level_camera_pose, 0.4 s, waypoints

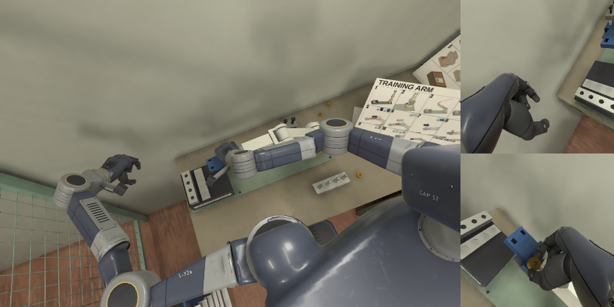R -113 784 303, 0 100 0, -55 0 83, 9, tips 14 30 124, 16 64 125, 7 44 64, -10 42 57, -22 41 51. L -422 702 246, 0 100 0, -18 0 -98, 21, tips 15 -22 124, 15 -72 125, 6 -43 74, -10 -40 66, -22 -39 60. Base. Camera 1065, -12 91 40, 99 13 0
R472696326500600500445500583009t500500500i500500500m500500500r500500500l500500500 L394675312500600500482500402021t500500500i500500500m500500500r500500500l500500500 B500500500

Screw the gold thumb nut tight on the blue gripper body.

R472696325500600500486500599008 L394676311500600500482500402022l501500499
